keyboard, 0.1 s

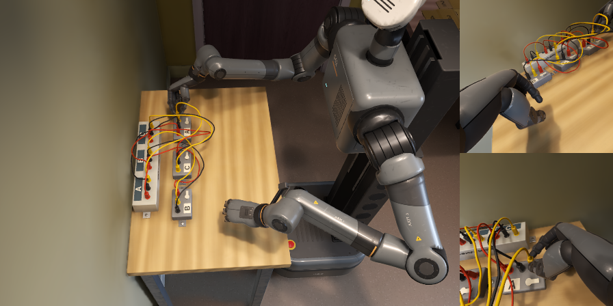R -171 1114 895, -6 73 -68, -93 20 30, 0, tips 16 35 123, 24 57 125, 6 45 64, -14 42 57. L 33 1111 506, -13 94 31, 98 17 -11, 6, tips 17 -31 124, 25 -62 125, 6 -44 75, -13 -40 67. Base. Camera 1187, 1 84 54, 100 -1 0

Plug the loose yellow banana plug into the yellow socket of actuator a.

R> d1 f2 x1
